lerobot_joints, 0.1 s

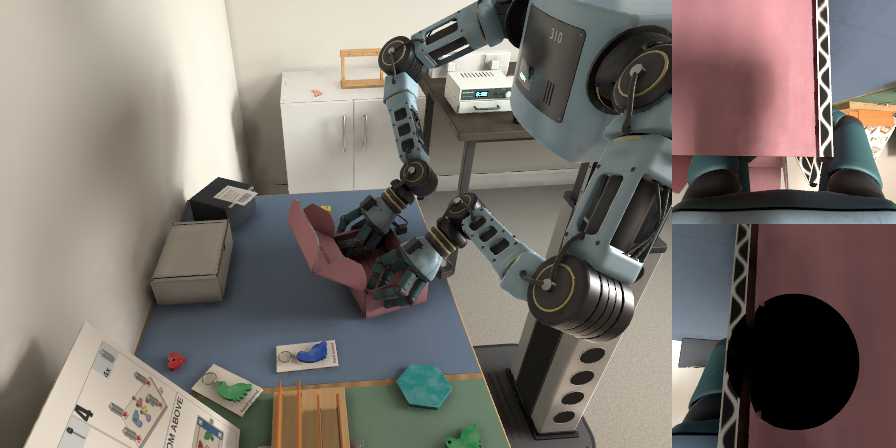R joints 62 29 -119 105 -8 -65 19, 451 -51 32, 75 18 -64, -24 97 -1, 4, tips 18 -10 130, 19 10 128, -19 11 127, -19 -10 129. L joints 30 36 -91 115 -21 -92 15, 395 124 52, 76 20 -61, -26 96 0, 19, tips 19 17 129, 19 -18 130, -19 -11 128, -19 17 130. Torso joints 782. Base. Camera 507 770 690, -4 -81 -59, -100 6 -2
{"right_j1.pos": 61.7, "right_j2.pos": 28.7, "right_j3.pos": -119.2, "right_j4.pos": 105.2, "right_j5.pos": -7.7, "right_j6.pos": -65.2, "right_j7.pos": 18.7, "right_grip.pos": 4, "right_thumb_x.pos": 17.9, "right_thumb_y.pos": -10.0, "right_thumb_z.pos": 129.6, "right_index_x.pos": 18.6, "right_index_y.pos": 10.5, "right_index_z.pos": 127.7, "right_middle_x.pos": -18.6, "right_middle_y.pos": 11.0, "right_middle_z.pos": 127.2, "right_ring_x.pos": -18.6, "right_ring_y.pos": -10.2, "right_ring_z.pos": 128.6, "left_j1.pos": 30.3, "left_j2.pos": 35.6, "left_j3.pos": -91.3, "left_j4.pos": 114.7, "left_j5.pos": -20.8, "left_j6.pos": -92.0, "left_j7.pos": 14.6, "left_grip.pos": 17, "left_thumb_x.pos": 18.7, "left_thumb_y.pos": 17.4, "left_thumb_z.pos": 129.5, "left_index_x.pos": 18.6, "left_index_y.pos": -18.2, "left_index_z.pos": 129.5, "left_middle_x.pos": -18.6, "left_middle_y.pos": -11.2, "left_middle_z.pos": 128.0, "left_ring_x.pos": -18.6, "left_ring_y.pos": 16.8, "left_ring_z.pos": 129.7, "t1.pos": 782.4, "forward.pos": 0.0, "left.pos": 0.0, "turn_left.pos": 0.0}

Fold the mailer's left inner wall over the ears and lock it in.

{"right_j1.pos": 59.5, "right_j2.pos": 28.1, "right_j3.pos": -120.0, "right_j4.pos": 102.8, "right_j5.pos": -12.8, "right_j6.pos": -65.0, "right_j7.pos": 21.8, "right_grip.pos": 0, "right_thumb_x.pos": 18.9, "right_thumb_y.pos": 1.1, "right_thumb_z.pos": 124.9, "right_index_x.pos": 18.6, "right_index_y.pos": 4.1, "right_index_z.pos": 124.7, "right_middle_x.pos": -18.6, "right_middle_y.pos": 2.3, "right_middle_z.pos": 123.5, "right_ring_x.pos": -18.6, "right_ring_y.pos": -1.9, "right_ring_z.pos": 125.1, "left_j1.pos": 30.4, "left_j2.pos": 36.0, "left_j3.pos": -91.6, "left_j4.pos": 113.6, "left_j5.pos": -21.9, "left_j6.pos": -91.1, "left_j7.pos": 15.1, "left_grip.pos": 3, "left_thumb_x.pos": 18.7, "left_thumb_y.pos": 14.1, "left_thumb_z.pos": 128.8, "left_index_x.pos": 18.6, "left_index_y.pos": -5.2, "left_index_z.pos": 125.5, "left_middle_x.pos": -18.6, "left_middle_y.pos": -7.1, "left_middle_z.pos": 126.7, "left_ring_x.pos": -18.6, "left_ring_y.pos": 4.8, "left_ring_z.pos": 125.7, "t1.pos": 781.2, "forward.pos": 0.0, "left.pos": 0.0, "turn_left.pos": 0.0}
